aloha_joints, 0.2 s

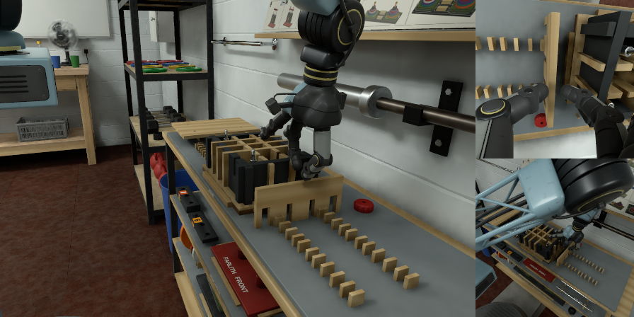R joints 66 53 48 111 -45 40 -77, 614 -264 141, 2 19 -98, 11 97 19, 16, tips 0 -21 175, 30 125 157, 0 19 178, -30 125 157. Torso joints 584. Camera 180 -799 389, 44 83 -33, 89 -46 1
[1.145, 0.932, 0.839, 1.941, -0.777, 0.699, -1.337, 0.11, 0.000, -0.021, 0.175, 0.030, 0.125, 0.157, 0.000, 0.019, 0.178, -0.030, 0.125, 0.157, 0.584]

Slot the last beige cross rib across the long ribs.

[1.140, 0.933, 0.837, 1.939, -0.777, 0.699, -1.334, 0.11, 0.000, -0.021, 0.176, 0.030, 0.125, 0.157, 0.000, 0.019, 0.178, -0.030, 0.125, 0.157, 0.584]
